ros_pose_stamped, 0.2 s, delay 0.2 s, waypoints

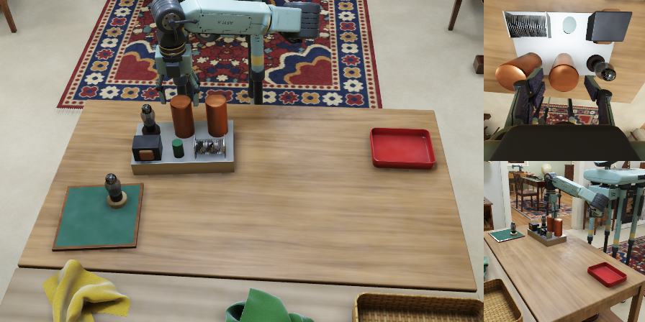R 589 -98 168, 0 0 -100, -3 -100 0, 72. Base. Camera 1691 27 1081, -69 2 -73, 6 100 -3
pose: {position: {x: 0.5889, y: -0.0980, z: 0.1675}, orientation: {x: 1.000, y: -0.016, z: -0.001, w: 0.002}}
gripper: {position: 0.0718}
base: {forward: 0.0000, left: 0.0000, turn_left: 0.000}

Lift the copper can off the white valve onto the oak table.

pose: {position: {x: 0.5891, y: -0.0981, z: 0.1277}, orientation: {x: 1.000, y: -0.016, z: -0.001, w: 0.003}}
gripper: {position: 0.0349}
base: {forward: -0.0004, left: 0.0003, turn_left: 0.000}
